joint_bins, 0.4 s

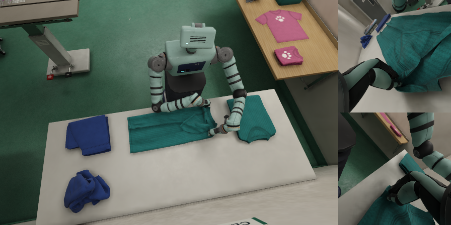R joints 56 19 -48 118 86 -96 24, 348 86 41, 0 5 -100, -1 100 5, 1, tips 12 29 105, 17 41 105, 3 43 106. L joints 64 31 -30 79 107 -102 -13, 572 82 42, 1 5 -100, -6 100 5, 0, tips 13 -33 105, 17 -47 105, 4 -44 105. Torso joints 177. Base. Camera 800 -266 1147, -37 6 -93, 16 99 0

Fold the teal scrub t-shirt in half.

128 143 140 145 144 126 131 1 128 128 128 128 128 128 128 128 128 143 124 120 128 130 123 145 0 128 128 128 128 128 128 128 128 128 128 128 128 128
